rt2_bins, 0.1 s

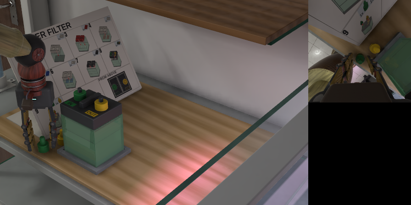R 399 62 893, 0 0 -100, 81 -59 0, 48. Base. Camera -50 -1042 1681, 53 69 -50, 79 -61 0

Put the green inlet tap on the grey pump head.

0 128 128 127 128 128 128 163 128 128 128
